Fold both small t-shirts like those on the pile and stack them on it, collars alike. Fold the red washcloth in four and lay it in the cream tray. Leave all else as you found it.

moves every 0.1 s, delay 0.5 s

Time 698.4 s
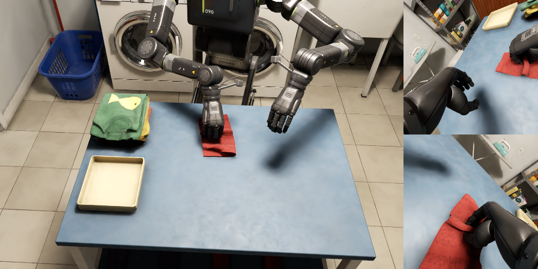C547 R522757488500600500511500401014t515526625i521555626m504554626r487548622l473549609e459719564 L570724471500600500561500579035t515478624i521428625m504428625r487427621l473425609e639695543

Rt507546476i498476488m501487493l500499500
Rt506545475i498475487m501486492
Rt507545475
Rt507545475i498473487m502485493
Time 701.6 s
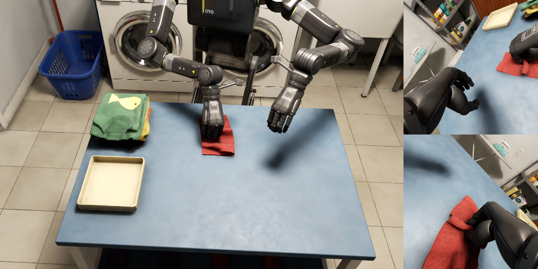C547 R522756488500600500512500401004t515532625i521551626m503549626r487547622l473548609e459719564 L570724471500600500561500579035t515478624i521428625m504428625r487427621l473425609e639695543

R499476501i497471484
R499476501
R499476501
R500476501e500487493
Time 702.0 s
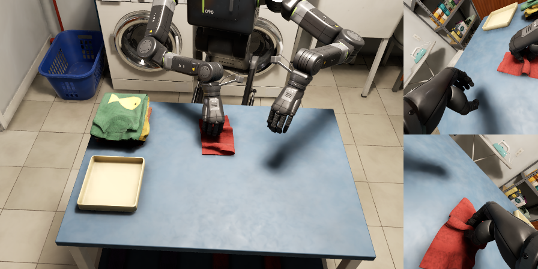C547 R522751489500600500511500401004t515532625i521551626m503550626r487547622l473548609e459717563 L570724471500600500561500579035t515478624i521428625m504428625r487427621l473425609e639695543

R500477501e500487493
R500477501e501487494
R499477501
R500476502
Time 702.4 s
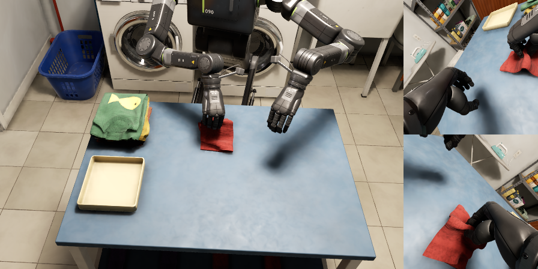C547 R522741489500600500511500401004t515532625i521552626m503550626r487547622l473548609e458714561 L570724471500600500561500579035t515478624i521428625m504428625r487427621l473425609e639695543

R499477502
R499479501
R499483501
R500487501
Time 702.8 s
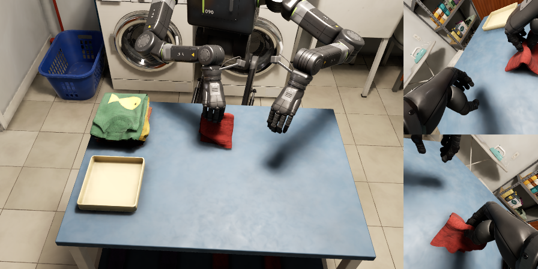C547 R522733489500600500511500401004t515532625i521552626m503550626r487547622l473548609e458709559 L570723471500600500561500579035t515478624i521428625m504428625r487427621l473425609e639694543

R499490501
R499494501
hold
hold
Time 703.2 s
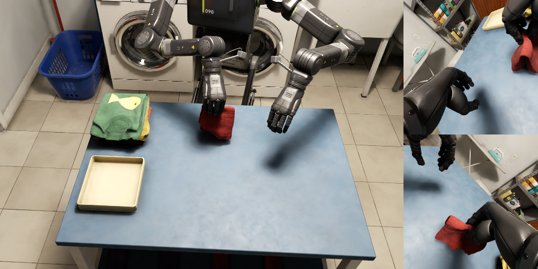C547 R522725489500600500511500401004t515532625i521552626m503550626r487547622l473548609e459705557 L570724471500600500561500579035t515478624i521428625m504428625r487427621l473425609e639694543

hold
hold
hold
hold
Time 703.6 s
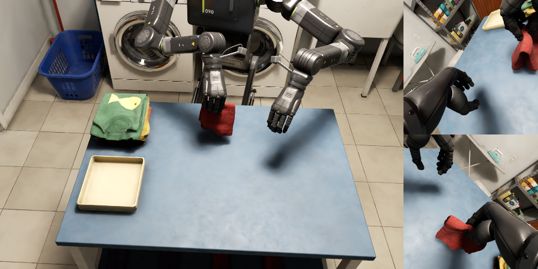C547 R522724489500600500511500401004t515532625i521552626m503550626r487547622l473548609e459704557 L570724471500600500561500579035t515478624i521428625m504428625r487427621l473425609e639694543

hold
hold
hold
hold
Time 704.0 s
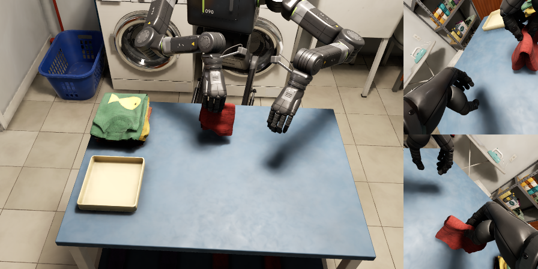C547 R522724489500600500511500401004t515532625i521552626m503550626r487547622l473548609e459704557 L570724471500600500561500579035t515478624i521428625m504428625r487427621l473425609e639694543

hold
hold
hold
hold
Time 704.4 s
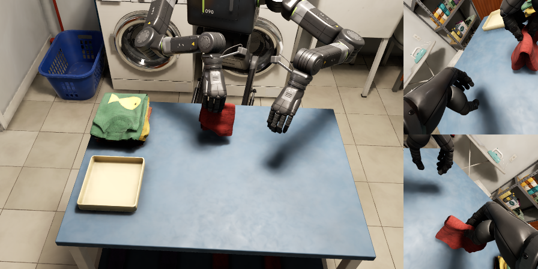C547 R522724489500600500511500401004t515532625i521552626m503550626r487547622l473548609e459704557 L570724471500600500561500579035t515478624i521428625m504428625r487427621l473425609e639694543

hold
hold
hold
hold
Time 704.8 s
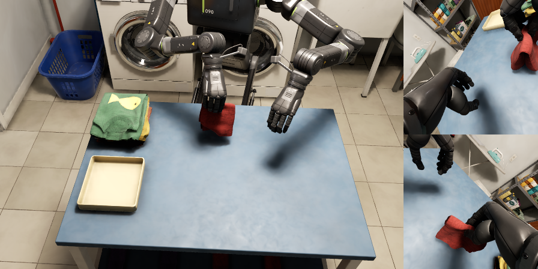C547 R522724489500600500511500401004t515532625i521552626m503550626r487547622l473548609e459704557 L570724471500600500561500579035t515478624i521428625m504428625r487427621l473425609e639694543

hold
hold
hold
hold
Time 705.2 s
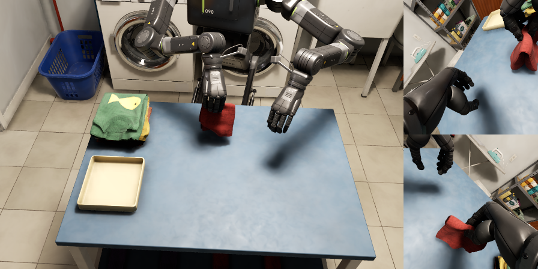C547 R522724489500600500511500401004t515532625i521552626m503550626r487547622l473548609e459704557 L570724471500600500561500579035t515478624i521428625m504428625r487427621l473425609e639694543

hold
hold
hold
hold
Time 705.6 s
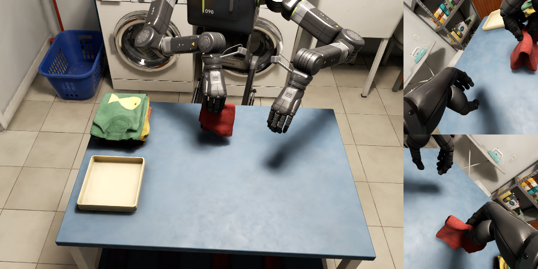C547 R522724489500600500511500401004t515532625i521552626m503550626r487547622l473548609e459704557 L570724471500600500561500579035t515478624i521428625m504428625r487427621l473425609e639694543

R502499482e504481492
R503498471e504465488
R499497498e486467493
R495498544e467490506
R493499549
R498498500
R505499453e529484488
R505499471e514481492
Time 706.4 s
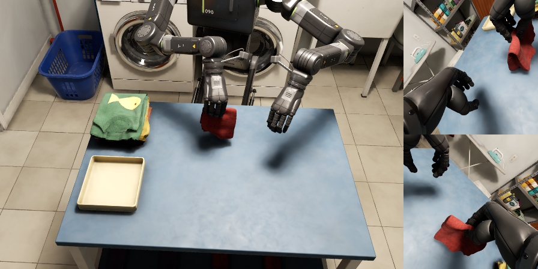C547 R523724485500600500511500401004t515532625i521552626m503550626r487547622l473548609e458695554 L570724470499600500561500579035t515478624i521428625m504428625r487427621l473425609e639695543

R498499525e482493504
R492498554e468504510
R494498525e488503504
R500498486e511497496
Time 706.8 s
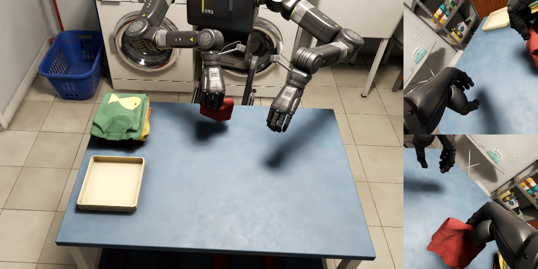C547 R522724486500600500511500401004t515532625i521552626m503550626r487547622l473548609e455693554 L570723471500600500561500579035t515478624i521428625m504428625r487427621l473425609e639695543

R504499476
R503500488
hold
hold
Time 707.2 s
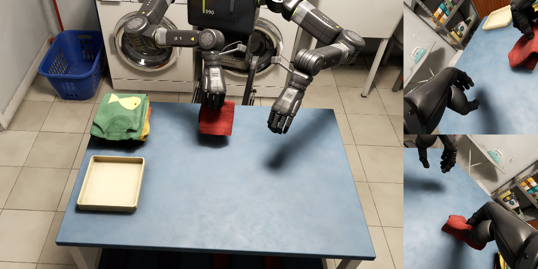C547 R521724495500600499511499401004t515532625i521552626m503550626r487547622l473548609e449692556 L570723471500600500561500579035t515478624i521428625m504428625r487427621l473425609e639695543

hold
hold
hold
hold
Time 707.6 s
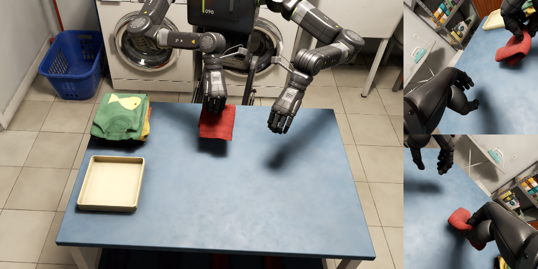C547 R522724488500600500512500401004t515532625i521552626m503550626r487547622l473548609e453691555 L571724470499600500561500579035t515478624i521428625m504428625r487427621l473425609e639695543

hold
hold
hold
hold
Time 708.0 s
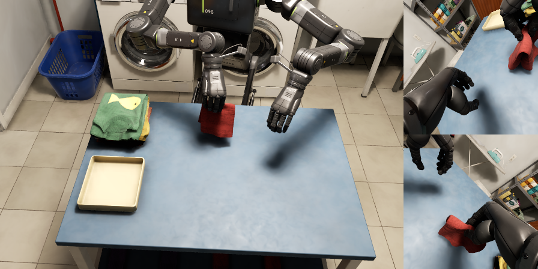C547 R522724489500600500511500401004t515532625i521552626m503550626r487547622l473548609e452691555 L570724471500600500561500579035t515478624i521428625m504428625r487427621l473425609e639695543

hold
hold
hold
hold
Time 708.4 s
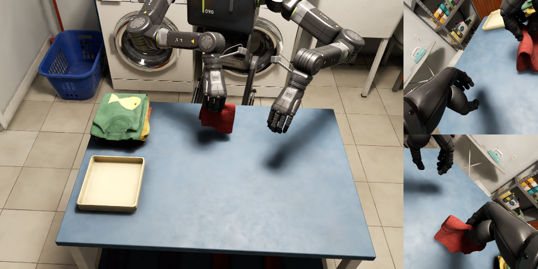C547 R522724489500600500511500401004t515532625i521552626m503550626r487547622l473548609e452691555 L570724471500600500561500579035t515478624i521428625m504428625r487427621l473425609e639695543

hold
hold
hold
hold
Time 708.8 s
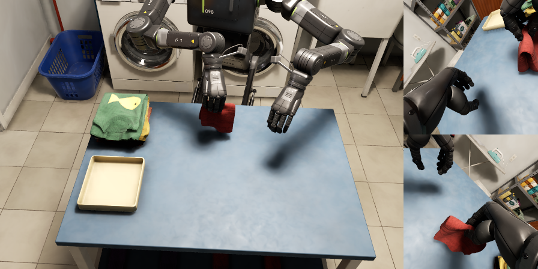C547 R522724489500600500511500401004t515532625i521552626m503550626r487547622l473548609e452691555 L570724471500600500561500579035t515478624i521428625m504428625r487427621l473425609e639695543

hold
hold
hold
hold
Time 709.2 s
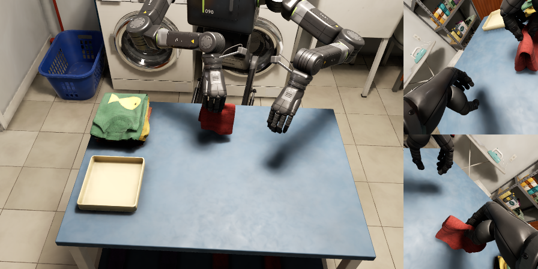C547 R522724489500600500511500401004t515532625i521552626m503550626r487547622l473548609e452691555 L570724471500600500561500579035t515478624i521428625m504428625r487427621l473425609e639695543

hold
hold
hold
hold
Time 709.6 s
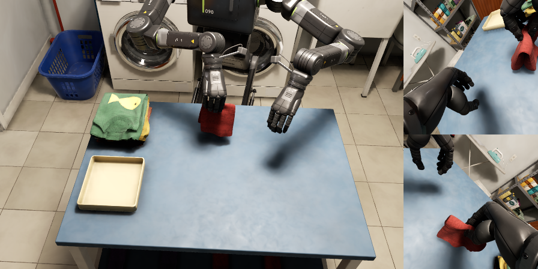C547 R522724489500600500511500401004t515532625i521552626m503550626r487547622l473548609e452691555 L570724471500600500561500579035t515478624i521428625m504428625r487427621l473425609e639695543

hold
hold
hold
hold
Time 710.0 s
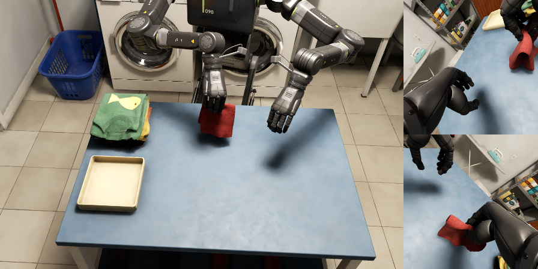C547 R522724489500600500511500401004t515532625i521552626m503550626r487547622l473548609e452691555 L570724471500600500561500579035t515478624i521428625m504428625r487427621l473425609e639695543

hold
hold
hold
hold
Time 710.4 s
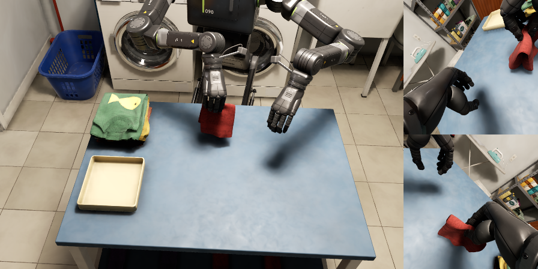C547 R522724489500600500511500401004t515532625i521552626m503550626r487547622l473548609e452691555 L570724471500600500561500579035t515478624i521428625m504428625r487427621l473425609e639695543

hold
hold
hold
hold
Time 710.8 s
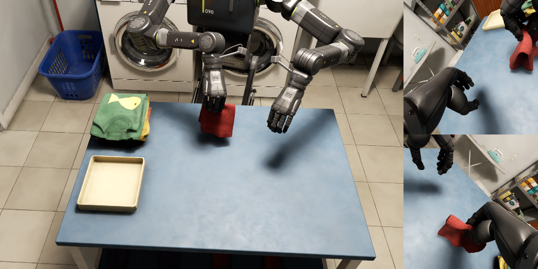C547 R522724489500600500511500401004t515532625i521552626m503550626r487547622l473548609e452691555 L570724471500600500561500579035t515478624i521428625m504428625r487427621l473425609e639695543

hold
hold
hold
hold
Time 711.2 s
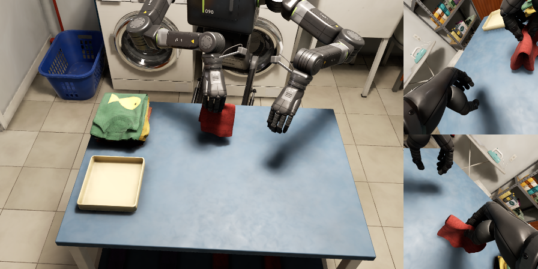C547 R522724489500600500511500401004t515532625i521552626m503550626r487547622l473548609e452691555 L570724471500600500561500579035t515478624i521428625m504428625r487427621l473425609e639695543

hold
hold
hold
hold
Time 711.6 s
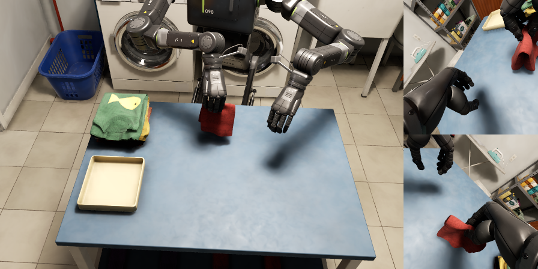C547 R522724489500600500511500401004t515532625i521552626m503550626r487547622l473548609e452691555 L570724471500600500561500579035t515478624i521428625m504428625r487427621l473425609e639695543

hold
hold
hold
hold
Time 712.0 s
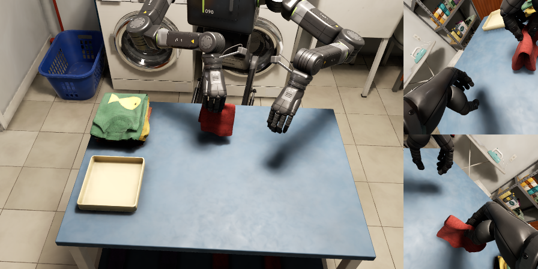C547 R522724489500600500511500401004t515532625i521552626m503550626r487547622l473548609e452691555 L570724471500600500561500579035t515478624i521428625m504428625r487427621l473425609e639695543

hold
hold
B504496502
B511487507
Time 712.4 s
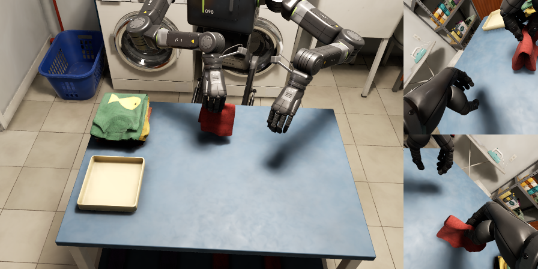C547 R522724489500600500511500401004t515532625i521552626m503550626r487547622l473548609e452691555 L570724471500600500561500579035t515478624i521428625m504428625r487427621l473425609e639695543

B520477513
B529468519
B536460523
B540455525
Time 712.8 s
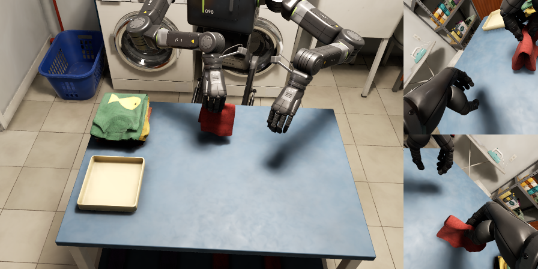C547 R522724489500600500512500401004t515532625i521552626m503550626r487547622l473548609e452691554 L570724471499600500561500579035t515478624i521428625m504428625r487427621l473425609e639695543

B543453526
B543454526
B540456525
B534462522
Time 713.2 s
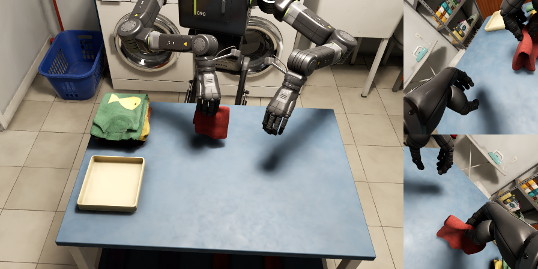C547 R513723481500600500516500401004t515532625i521552626m503550626r487547622l473548609e440691544 L562723466500600500557500582035t515478624i521428625m504428625r487427621l473425609e627695541

B527470518
B519478513
B510489506
hold
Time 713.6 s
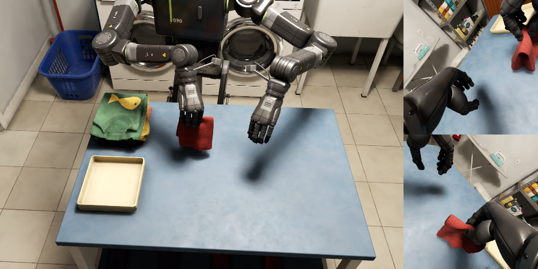C547 R500724468500600500524500403003t515532625i521552626m503550626r487547622l473548609e423691525 L550724456500600500550500586035t515478624i521428625m504428625r487427621l473425609e609695537

hold
hold
hold
hold
